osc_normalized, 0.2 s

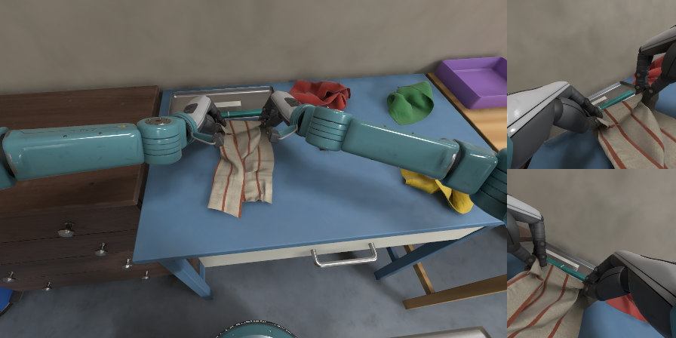R 630 -83 835, 34 38 -86, 93 0 36, 0, tips 15 41 125, 23 51 126, 4 47 125. L 630 35 835, 33 -38 -86, -93 1 -36, 0, tips 16 -41 125, 25 -49 125, 4 -45 125. Base. Head -6 54. Camera 179 -7 1262, 58 -6 -81, -10 -99 0

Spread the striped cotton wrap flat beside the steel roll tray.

[0.038, 0.003, -0.048, -0.005, 0.010, 0.001, 1.00, 0.000, 0.000, 0.000, 0.000, 0.000, 0.000, 0.000, 0.000, 0.000, 0.037, 0.000, -0.051, 0.002, 0.016, 0.011, 1.00, 0.000, 0.000, 0.000, 0.000, 0.000, 0.000, 0.000, 0.000, 0.000, 0.000, 0.000, 0.000, 0.000, 0.000]
